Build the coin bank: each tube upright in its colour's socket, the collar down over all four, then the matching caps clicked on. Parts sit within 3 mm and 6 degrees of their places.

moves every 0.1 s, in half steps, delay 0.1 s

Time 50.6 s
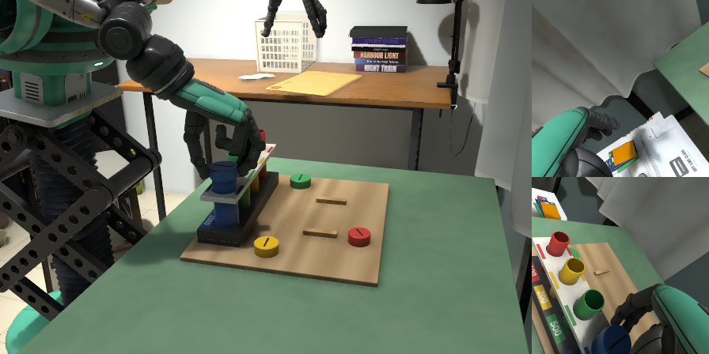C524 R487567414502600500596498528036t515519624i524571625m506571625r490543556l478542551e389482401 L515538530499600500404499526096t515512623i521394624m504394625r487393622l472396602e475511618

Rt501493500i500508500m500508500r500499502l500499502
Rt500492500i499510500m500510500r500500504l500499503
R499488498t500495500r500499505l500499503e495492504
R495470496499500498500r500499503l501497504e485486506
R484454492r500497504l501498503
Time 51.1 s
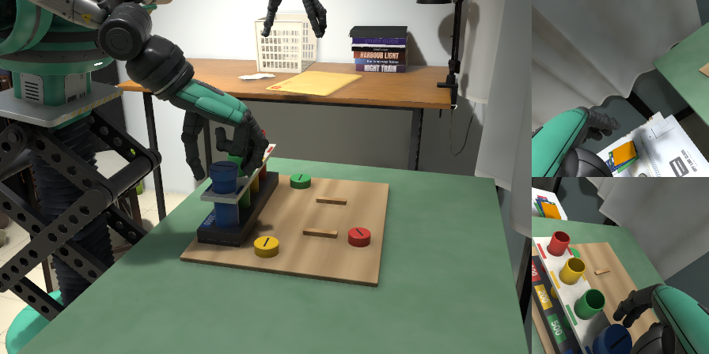C524 R487566414502600500596498528054t515512624i524580625m506581625r490542560l478540554e389482401 L515538530499600500404499526096t515512623i521394624m504394625r487393622l472396602e475511618

R466446483r500498504l501499503
R458460479
R459486480r500500502l500500502
R471506487
R484510492r500500501
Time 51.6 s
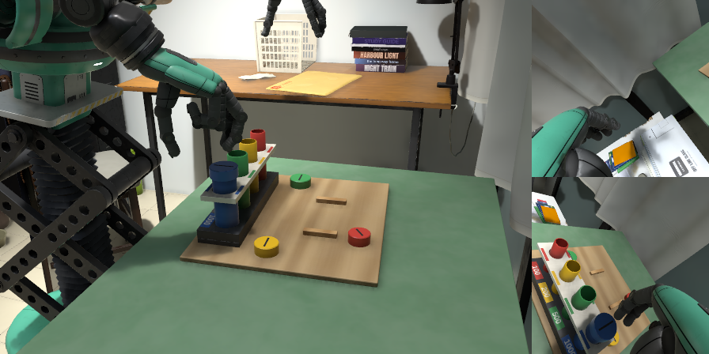C524 R479557410503600500596497528055t515511624i523581625m506582625r490540565l479539558e376482402 L515538530499600500404500526096t515512623i521394624m504394625r487393622l472396602e475511618

R495508496l500501501
R499502498500500500500
hold
hold
hold
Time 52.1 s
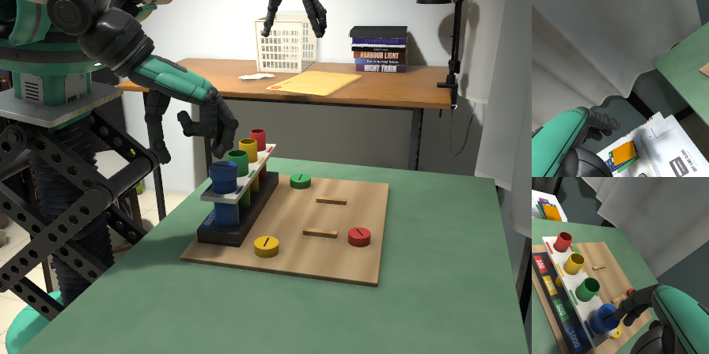C524 R477558409503600500596497528055t515511624i523581625m506582625r490540566l478539560e375482402 L515538530499600500404499526096t515512623i521394624m504394625r487393622l472396602e475511618

Re498508497
R498500501e487530489
R498500501e483552483
Re483562483
Re488560487
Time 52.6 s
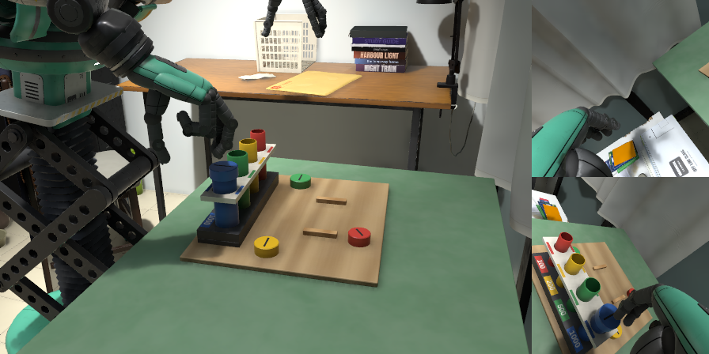C524 R477558409503600500596497528055t515511624i523581625m506582625r490540566l478539560e372488400 L515538530499600500404499526096t515512623i521394624m504394625r487393622l472396602e475511618

R501502502e487556489
Re494548492
Re498542494
Re495532496
hold
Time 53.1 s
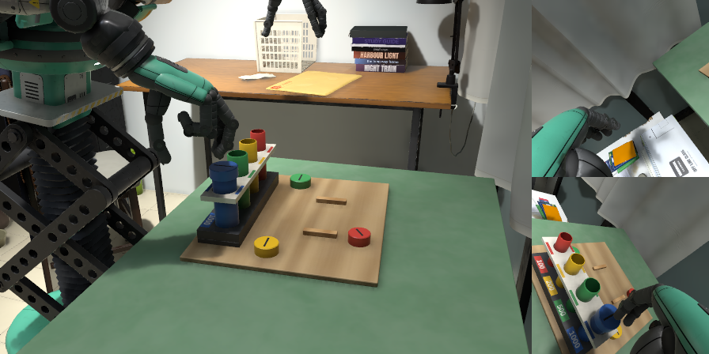C524 R477558409503600500596497528055t515511624i523581625m506582625r490540566l478539560e370504397 L515538530499600500404499526096t515512623i521394624m504394625r487393622l472396602e475511618

R501498502e499516498
hold
hold
R497500500
hold
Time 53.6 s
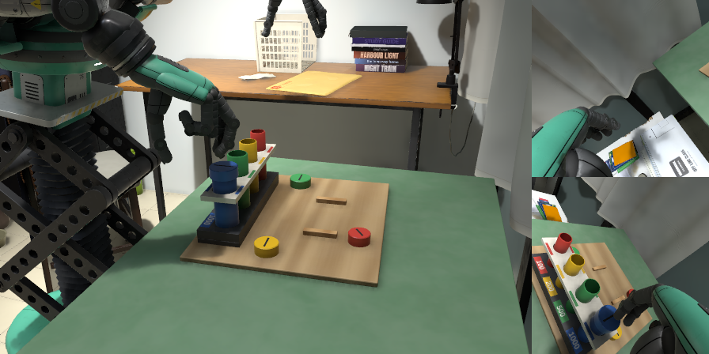C524 R477558409503600499596497528055t515511624i523581625m506582625r490540566l478539560e370506397 L515538530499600500404499526096t515512623i521394624m504394625r487393622l472396602e475511618

Rt500502500i500499500m500499500
R513502498t500503500
R534502493t501510500i500495500m500496500r500501499l500500499
R555514488t500502500i500498500m500498500r500501500l501500500
R569532483t500508499i500495499m500496499r500500499l500500499
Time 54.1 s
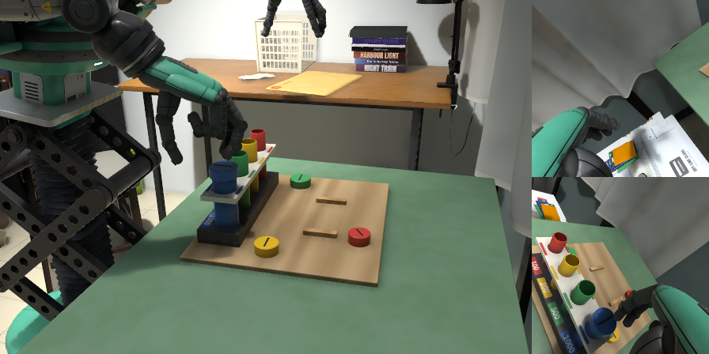C524 R482559408503600500596497528047t515517624i523579625m506579625r490540565l478539559e373509396 L515538530499600500404500526096t515512623i521394624m504394625r487393622l472396602e475511618

R576552480500490500500t500497500i500501500m500500501r500500501l500500501
R578566481498480501500
R562576487500474503500m500501501
R544576493500472503500
R524566495498476501500
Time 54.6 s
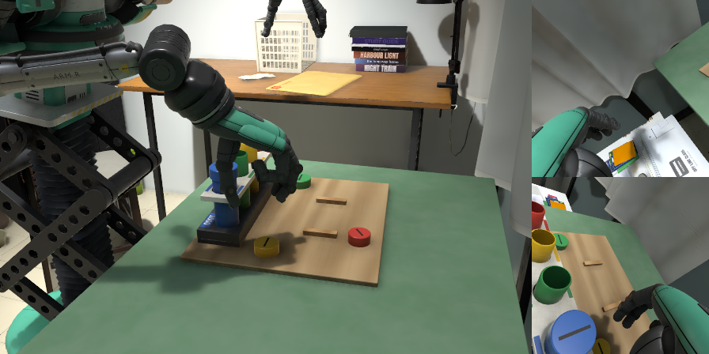C524 R499575403500600501591499541048t515515624i523579625m506579626r490540566l478539560e394531398 L515538529499600500404499526096t515512623i521394624m504394625r487393622l472396602e475511618

R509550499498482501500
R502534499498488501500
R499518498e504500502
hold
R500500500l500500499
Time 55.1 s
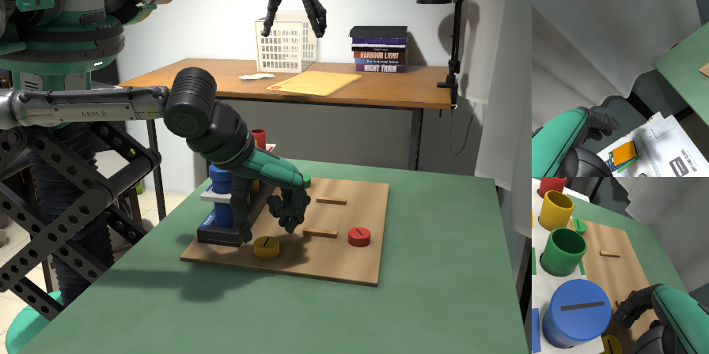C524 R502585402499600500585500552049t515515624i523579625m506579626r490540566l478539560e401537401 L515538530499600500404500526096t515512623i521394624m504394625r487393622l472396602e475511618

hold
hold
R498512494499498498500t500501500i500499500m500498500
R496526488t500505500i500495500m500494500
R496526491
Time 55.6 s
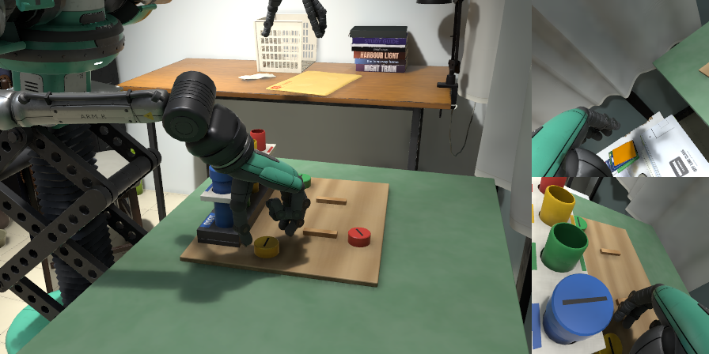C524 R501588402500600500585500553046t515516624i523578625m506577626r490540566l478539559e400538401 L515538530499600500404499526096t515512623i521394624m504394625r487393622l472396602e475511618

R498516497t500505500i500495500m500494500
R500506500t500504500i500495500m500494500
R500502500t500504500i500495500m500494500
Rt500504500i500495500m500494500
Rt500504500i500495500m500494499
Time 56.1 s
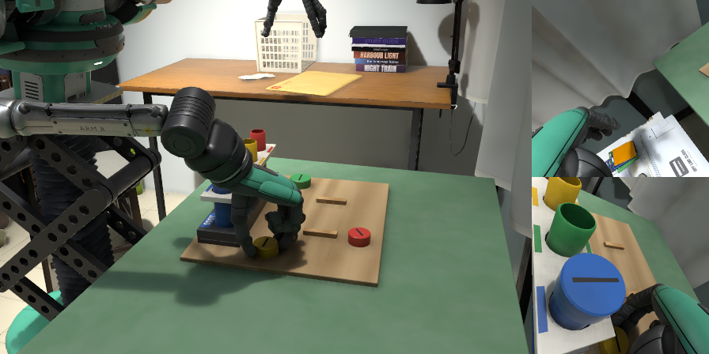C524 R501590401500600500585500553032t515522624i523570625m506568626r490540566l478539559e401538401 L515538530499600500404499526096t515512623i521394624m504394625r487393622l472396602e475511618

Rt500499500i500495500m500499499
Rt500502500i500499500m500498499
R500496500t501515497i499495499m500493498r500500498l501500499
R500480500t502527493i499490497m499488496r500500497l501500497
R501460502502502499500t502525493
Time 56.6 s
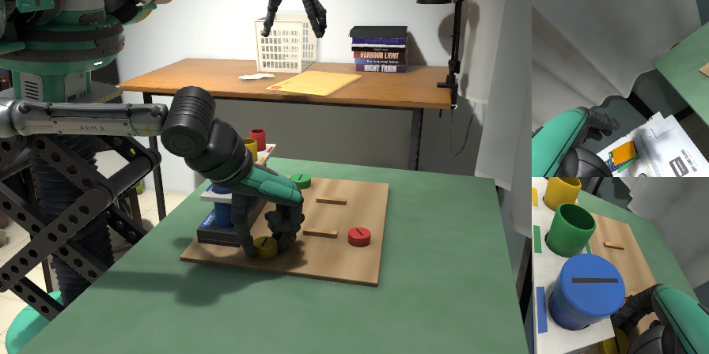C524 R501590401500600500585500553028t516523625i523567626m507566626r490540565l479539559e401538401 L515538530499600500404499526096t515512623i521394624m504394625r487393622l472396602e475511618

R506438508502504499500t501525493i499487496m499486495r500500497l501500497
R511422519500504500500i498487496r500500497
R513418542500504500500t501525492l500500498
R510422562500504500500t502526492r500500497l500500498
R500432576500504500500i498487496l500500498
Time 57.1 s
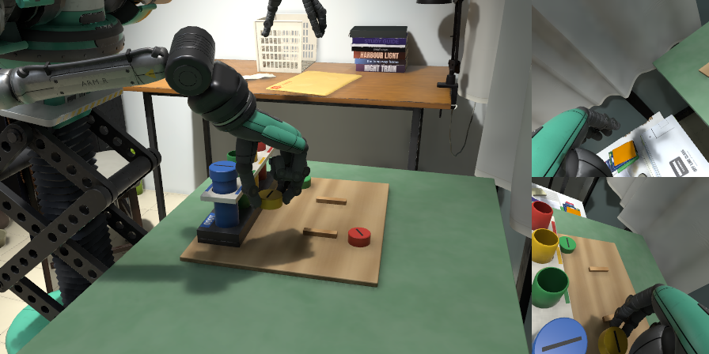C524 R504570409501600500587500549026t515524624i524567625m505565626r491540561l479539554e401533400 L515538530499600500404499526096t515512623i521394624m504394625r487393622l472396602e475511618

R492442585500504500500t503529490i498485496m500485494r500500497l500501498
R483456593500504500500t503532488i497484495m500483493l500501498e493484493
R477466595500504500500t503533488r499501498
R473480586503504500500i497483494l500501499
R472492574503504500500l500501499
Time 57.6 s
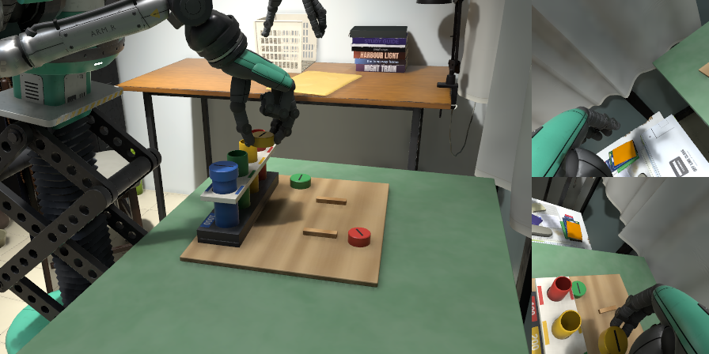C524 R500559430501600499589500546026t516525624i524567626m505565626r490541557l479540552e400531399 L515538530499600500404499526096t515512623i521394624m504394625r487393622l472396602e475511618

R472504554r500501499
R476510535500502500500
R484510519
R491506509r500502499
R497502502
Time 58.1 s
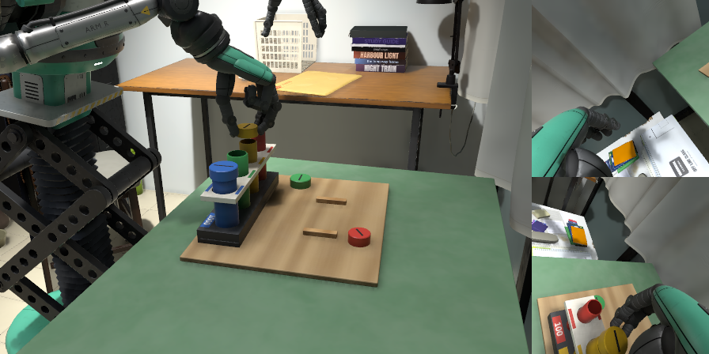C524 R494561441501600500590500544026t516525624i524567625m505565626r490542556l478541551e397530398 L515538530499600500404499526096t515512623i521394624m504394625r487393622l472396602e475511618

hold
hold
R500500500502500499500
R502504499501500494500
R502506496
R500508497
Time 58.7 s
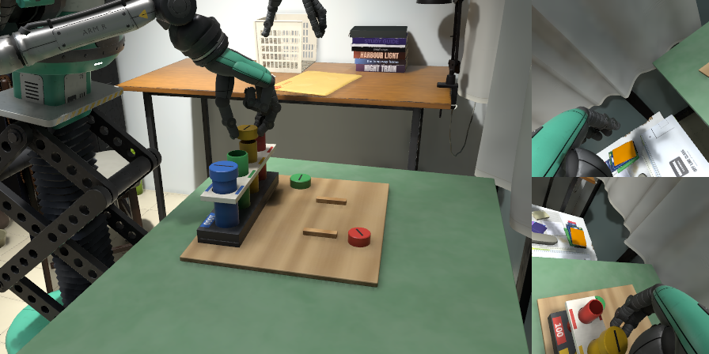C524 R494562441503600500590497544026t516525624i524567625m505565626r490543556l478541551e396530398 L515538530499600500404499526096t515512623i521394624m504394625r487393622l472396602e475511618

R499510498
R500512500
R500512500
R500512500
R498512501
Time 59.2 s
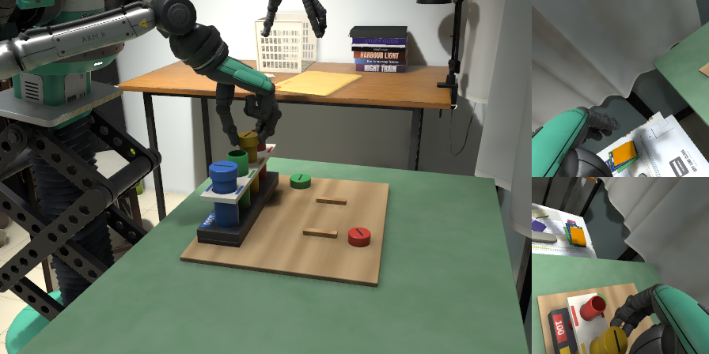C524 R495565441503600500590497544026t516525624i524567625m505565626r490543556l478541551e395531398 L515538530499600500404499526096t515512623i521394624m504394625r487393622l472396602e475511618

R498512501
R500510500
R500512500
R498516501
R497520500
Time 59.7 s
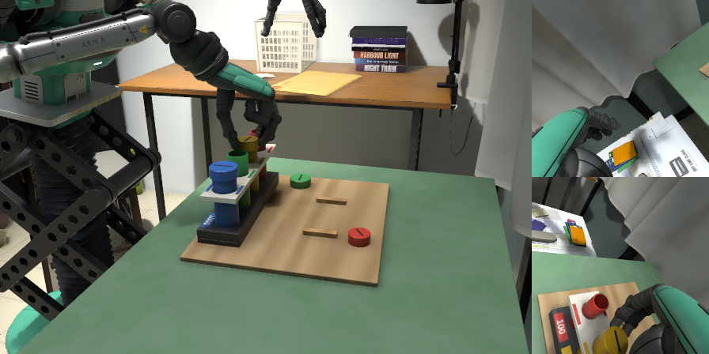C524 R495566441504600500590497544026t515525624i524566625m505565626r490543556l478541551e395531398 L515538530499600500404500526096t515512623i521394624m504394625r487393622l472396602e475511618

R499524498
hold
hold
hold
R498510501t502524493i498489497m500488495
R497502500t500507499i500497499m500496499
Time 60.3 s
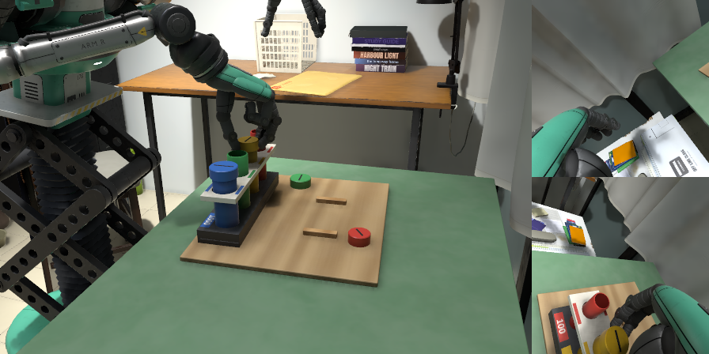C524 R495567441504600500590496544026t515524624i524566625m505564625r490543556l478541551e395531398 L515538530499600500404500526096t515512623i521394624m504394625r487393622l472396602e475511618

R500502500t500499500i500501500m500501500
R500502500t500499500i500501500m500501500
Rt500499500i500502500m500502500
Rt500499500i500502500m500502500
Rt500495500i500506500m500508500r500499502l500499501
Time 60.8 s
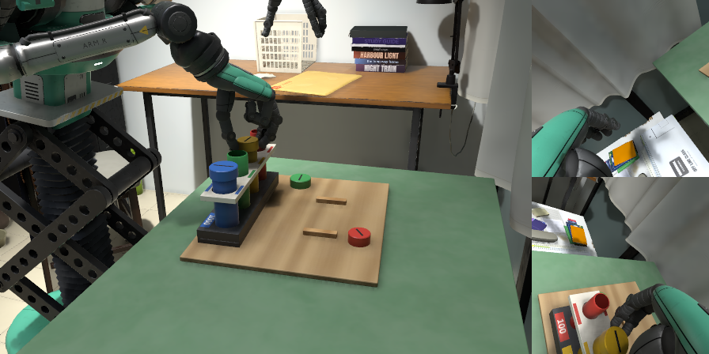C524 R495567441503600500590497544032t515521625i524569625m505568626r490543556l478541551e395531398 L515538530499600500404499526096t515512623i521394624m504394625r487393622l472396602e475511618

Rt500491499i500511500m501513499r500498504l500499503
R500490500499498498500t500497500i500505500m501506500r500499503
R497474500499496498500t500495500i500507500m501506500r500498506l501499506
R505460504500492500500t500498500i500503500m500503500r500499505
R518450512500488500500r500500504
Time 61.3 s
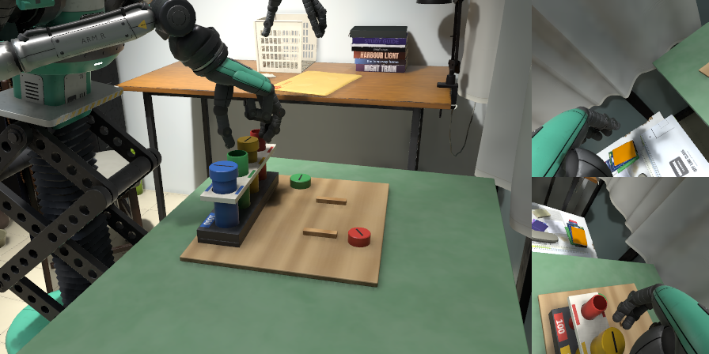C524 R494564441504600500589497546049t515515625i524579625m506578626r490541562l479540556e395531398 L515538530499600500404499526096t515512623i521394624m504394625r487393622l472396602e475511618

R537462528500484500500r500500502l500500502
R556492541500484503500r500500502
R565522549500484503500
R565542549498484501500
R556556544500482500500
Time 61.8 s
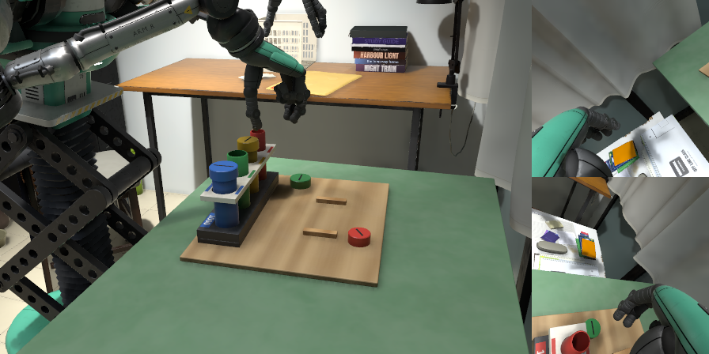C524 R507561450502600500581499558052t515513624i524580625m506580625r490541565l478539559e411536403 L515538530499600500404499526096t515512623i521394624m504394625r487393622l472396602e475511618

R545568535500482500500
R532574524500484500500e529522526
R517574513500486500500
R505564504500488500500
R498548501500492500500
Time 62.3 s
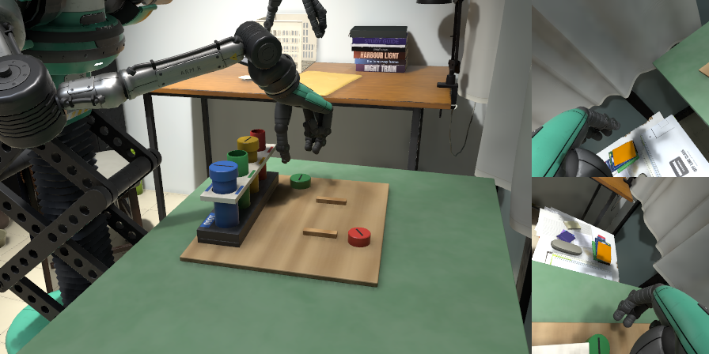C524 R516579457500600500572500570052t515513624i524580625m506580625r490541565l479539559e422542412 L515538530499600500404499526096t515512623i521394624m504394625r487393622l472396602e475511618

R499530498500494500500
R500518500
R500508500
hold
hold
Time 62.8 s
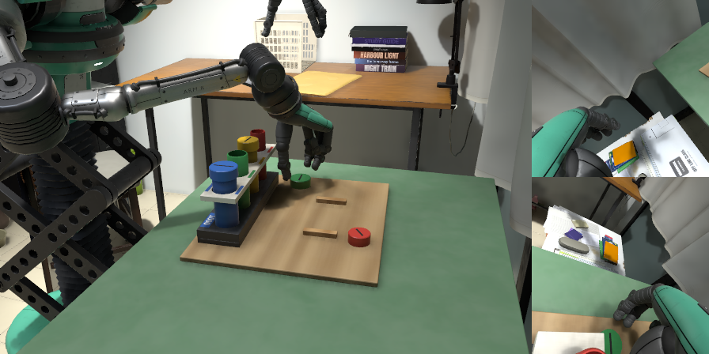C524 R516585456500600500569500572052t515513624i524580625m506580625r490541565l479539559e422545413 L515538530499600500404499526096t515512623i521394624m504394625r487393622l472396602e475511618

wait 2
R501514502498500501500t500503500i500497500m500497500
R503526500t500505500i500495500m500495500
R503526500t500505500
R500516500t500504500i500495500m500495500
R498508501t500504500i500495500m500495500
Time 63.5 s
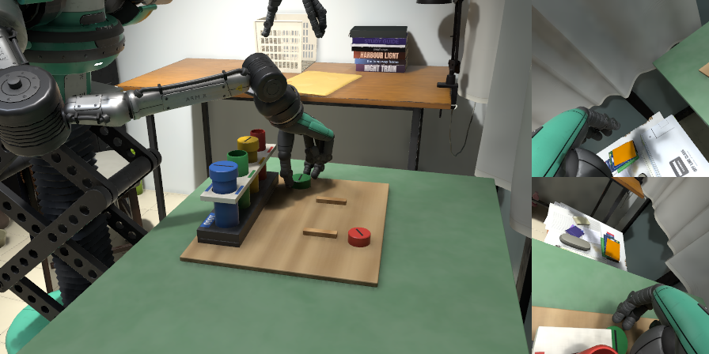C524 R517590457500600500569501572043t515518624i524576625m506576625r490541565l479539559e422546414 L515538530499600500404499526096t515512623i521394624m504394625r487393622l472396602e475511618

Rt500504500i500495500m500495500
Rt500504500i500495500m500495500
Rt500504500i500495500m500495500
Rt500499500i500495500m501500500
Rt500506499i499498499m500498499
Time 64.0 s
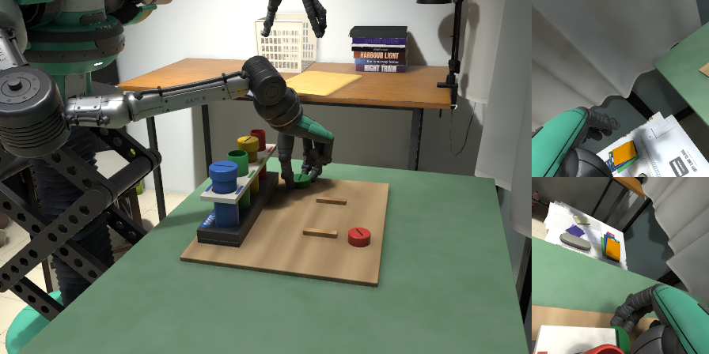C524 R516590457500600500569500572033t515521625i524569626m506569626r490541565l479539559e422547414 L515538530499600500404499526096t515512623i521394624m504394625r487393622l472396602e475511618

R500498497t501519495i498493498m500492497r500500498l500500498
R503486488500504500500t503531490i498488496m499486495r500500497
R507470475499510498500t503532489i498485495m499485494l501500497
R505450462499516498500i498484495m499484494r500500497
R499438451500520500500i498483495r500500497l501501498
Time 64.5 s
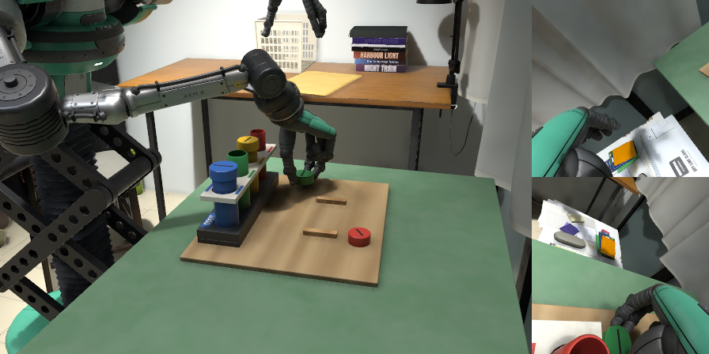C524 R517586453500600499572500569029t515524624i524568625m505569625r490541563l479540556e421545413 L515538530499600500404499526096t515512623i521394624m504394625r487393622l472396602e475511618

R490428441500524500500l500501498
R478426439500524500500r500500497l500500498
R467426440500526500500t503531489l500500498
R458430442501526502500r500501497l500501498e452460463
R446438443501526502500
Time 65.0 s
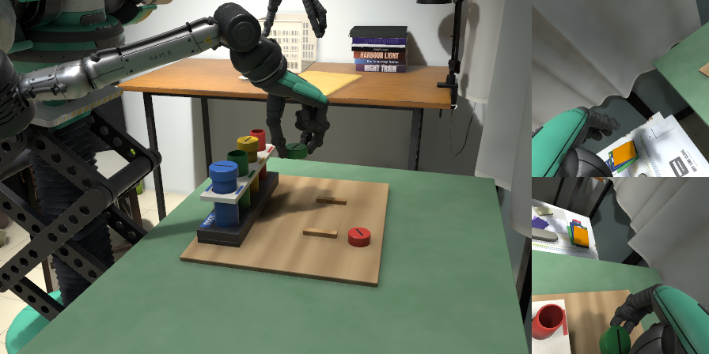C524 R511566436500600500587500549029t515524624i524568625m505569625r490541558l479540553e411536404 L515538530499600500404499526096t515512623i521394624m504394625r487393622l472396602e475511618

R437446447500524500500
R429468460498522501500r499501499l500501498
R431488473500520503500
R445506488501516502500
R462516498501510502500
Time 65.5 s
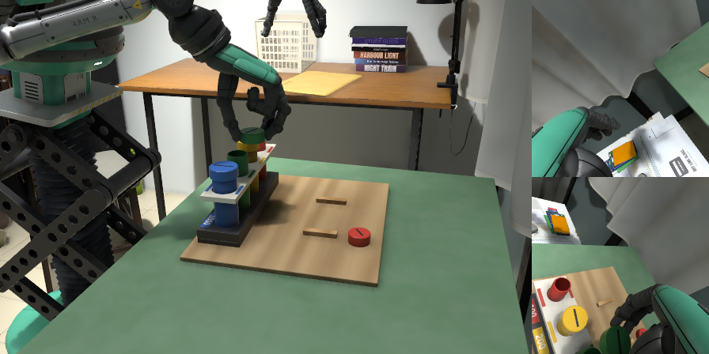C524 R495559427500600499595500532029t515524624i524568625m505569625r490542556l478542551e395528397 L515538530499600500404499526096t515512623i521394624m504394625r487393622l472396602e475511618

R480514502500506500500
R491508501500504500500
hold
R498502501
hold
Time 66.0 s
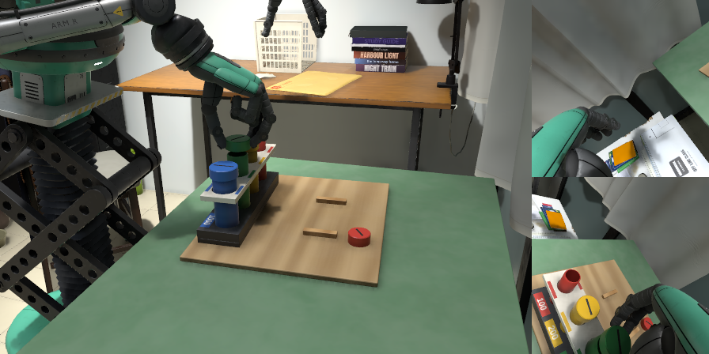C524 R491561428500600499596500528029t515524624i524568625m505569625r490542556l478542551e388525396 L515538530499600500404499526096t515512623i521394624m504394625r487393622l472396602e475511618

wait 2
R498502501500500497500
R494504502501500494500
R496508501
R498510501
R500512500
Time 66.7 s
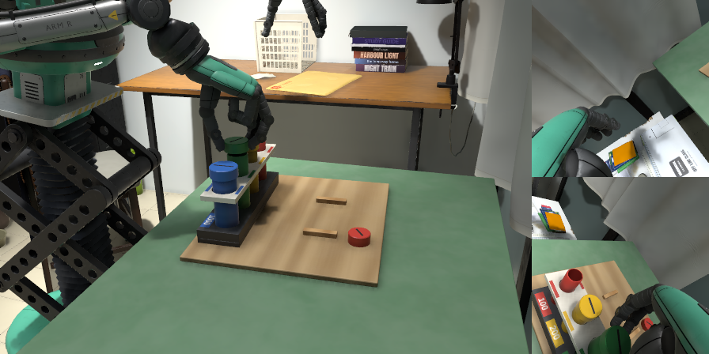C524 R490562428502600500596498528029t515524624i524568625m505569625r490542556l478542551e386524396 L515538530499600500404499526096t515512623i521394624m504394625r487393622l472396602e475511618

R500512500
R500510500
R500510500
R500512500
R500512500
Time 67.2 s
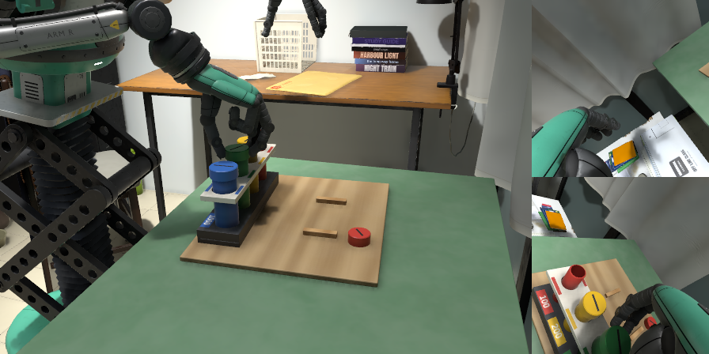C524 R491565428502600500596498528029t515524624i524568625m505569625r490542556l478542551e386524396 L515538530499600500404499526096t515512623i521394624m504394625r487393622l472396602e475511618

R500512500
R498514501
R498518501500500500500
R499522498
R499524498
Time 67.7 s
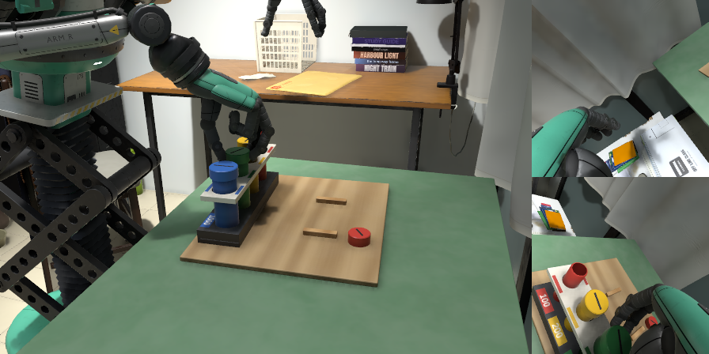C524 R491567428503600500596497528029t514524624i524568625m505569625r490542556l478542551e386525396 L515538530499600500404500526096t515512623i521394624m504394625r487393622l472396602e475511618

hold
hold
hold
R497526500
R497532500
R497534500
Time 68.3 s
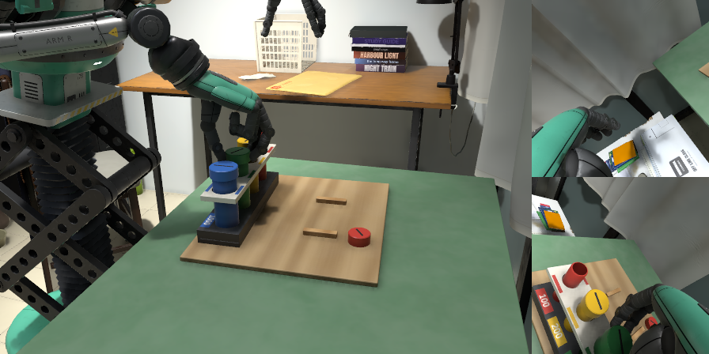C524 R491568428504600499596496528029t514524624i524567625m505568624r490542556l478542551e386525396 L515538530499600499404500526096t515512623i521394624m504394625r487393622l472396602e475511618

hold
hold
hold
R499514498t503523494i498490498m501490497r500501499
R499502498t501507499i499497500m500497500r500501500
R499500498t500499500i500501500m499500500r500499500
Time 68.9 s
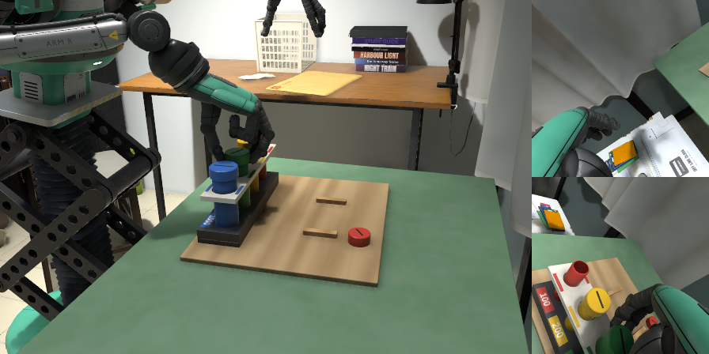C524 R491568428504600500596496528029t514523624i524567625m505568624r490542556l478542551e386525396 L515538530499600499404500526096t515512623i521394624m504394625r487393622l472396602e475511618

Rt500499500m500501500r500499500
Rt500499500i500502500m500502500
Rt500498500i500502500m500502500
Rt500494500i500506500m500506500r500500502l500499501
Rt500492500i500511500m501511500r500499506l501497503
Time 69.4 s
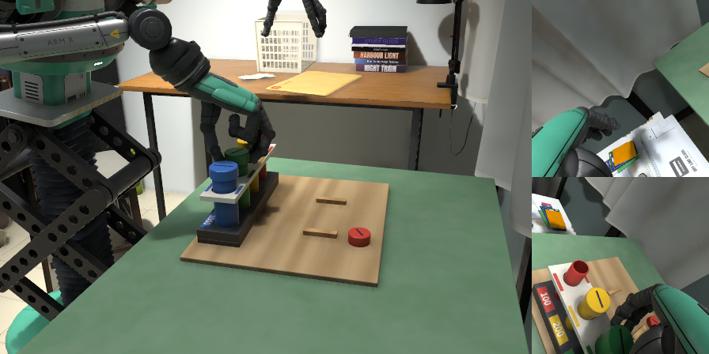C524 R491568428503600500596498528036t514520624i524570625m505571625r490542556l478542550e386525396 L515538530499600500404500526096t515512623i521394624m504394625r487393622l472396602e475511618

R500492500t501497500i500505500m501506500l501498505
R501476502499500498500i499502500m501501500r500499503
R504458499r500500502l500500502
R515444494r500500502l500500502
R536452484
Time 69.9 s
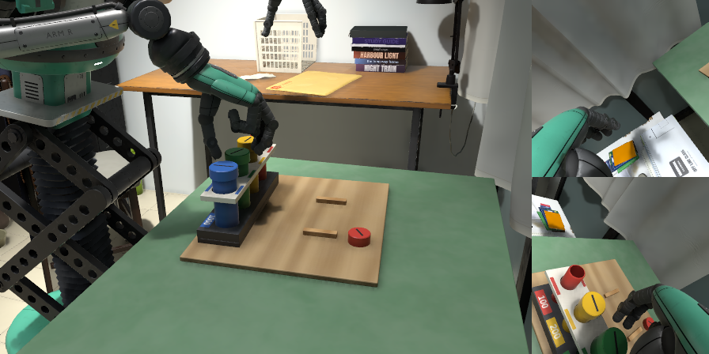C524 R491563428503600499596497528046t515516624i524577625m506577625r490540562l479540555e386524396 L515538530499600500404499526096t515512623i521394624m504394625r487393622l472396602e475511618

R560488474r500500502l500500502
R576524465500500503500r500500502l500500502
R579544463r500500502e571534520
R578550464l501500502e566528524
R574554466500500500500e564526528
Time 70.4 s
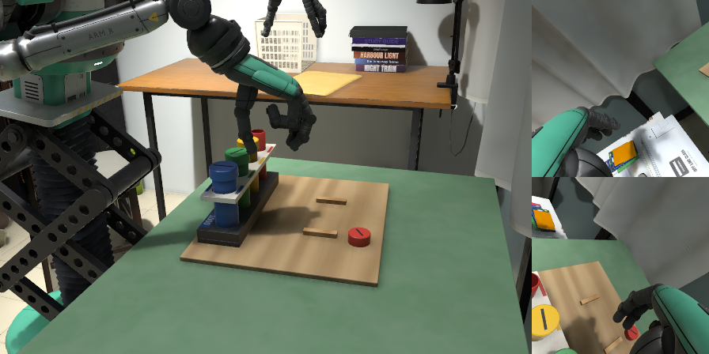C524 R508564420502600500596499528046t515516624i523577625m506577625r490541565l478539558e405533401 L515538530499600500404499526096t515512623i521394624m504394625r487393622l472396602e475511618

R573558467
R573562467498500501500
R568560468
R561552471497500500500
R549544475
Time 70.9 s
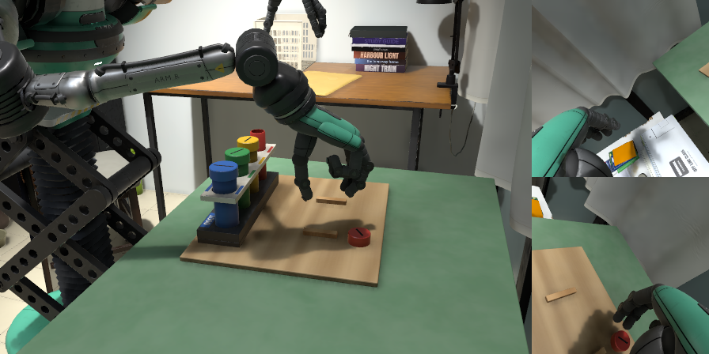C524 R527579411500600501596500529046t515516624i523577625m506577625r490541566l479539560e423538410 L515538530499600500404499526096t515512623i521394624m504394625r487393622l472396602e475511618

R538532480
R527520486
R516512491
hold
hold
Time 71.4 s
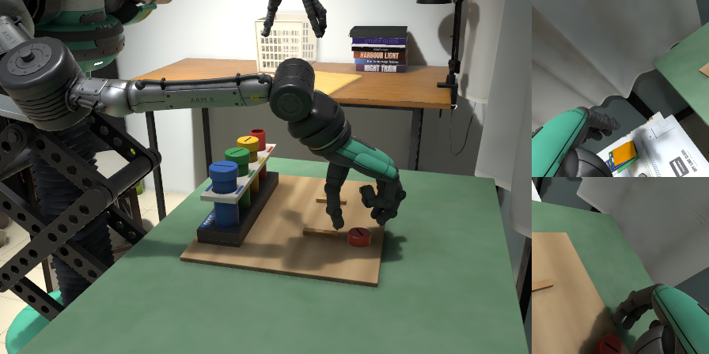C524 R534585408500600500596500529046t515516624i523577625m506577625r490541566l479539560e430538416 L515538530499600500404499526096t515512623i521394624m504394625r487393622l472396602e475511618

R500500500
hold
hold
R499514496t500505500i500496500m500496500
R498526494
R498528494500500503500i500496500
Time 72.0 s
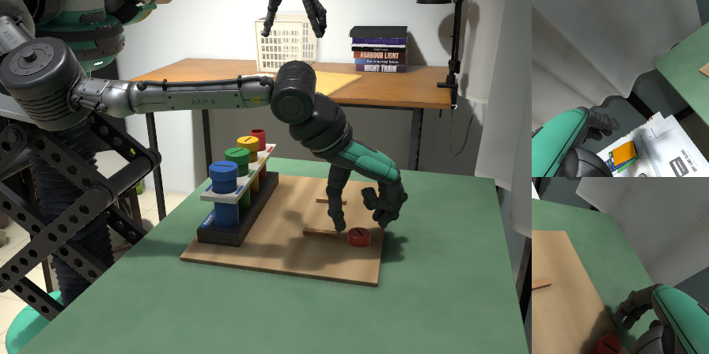C524 R535586407500600500596500528044t515517624i523576625m506576625r490541566l479539560e431538416 L515538530499600500404499526096t515512623i521394624m504394625r487393622l472396602e475511618

R499518498t500504500i500496500m501496500
Ri500496500
Rt500503500i500496500m500496500
R499500498t500504500i500496500m500496500
Ri500496500
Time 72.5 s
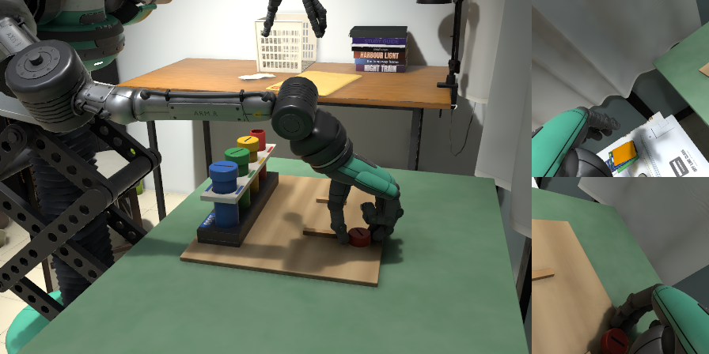C524 R534590407499600500596501528032t515523624i523570625m507570625r490541566l479539560e431539417 L515538530499600500404499526096t515512623i521394624m504394625r487393622l472396602e475511618

Rt500504500i500496500m500496500
Rt500499500i500501500m500501500
R498496501t501512498i499495499m500496499r500500499l500500499
R497480502t502524492i499490497m499491496r500500497l500500497
R495462506t503532488i498484495m499485494
R483446524t503529489r500500497
